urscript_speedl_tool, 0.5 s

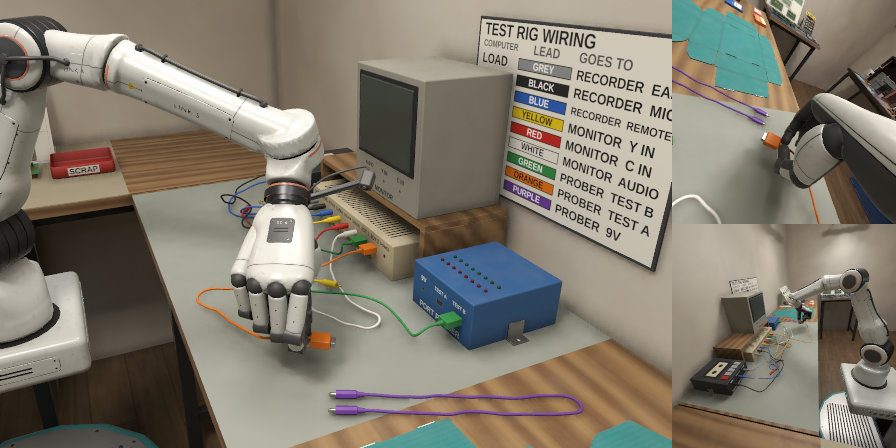R -51 477 669, 4 100 -6, -12 -5 -99, 0, tips 24 55 154, 26 77 157, 9 62 97, -14 59 86, -30 57 78. Base. Camera 519, 0 40 92, 100 0 0

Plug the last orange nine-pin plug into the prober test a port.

speedl(in_tool([0.072, -0.031, -0.006, 0.04, 0.02, -0.63]), a=5)
rq_move(255)
set_thumb([0.000, 0.000, 0.000])
set_index([0.000, 0.000, 0.000])
set_middle([0.000, 0.000, 0.000])
set_ring([0.000, 0.000, 0.000])
set_little([0.000, 0.000, 0.000])
set_base([0.000, 0.000, 0.000])
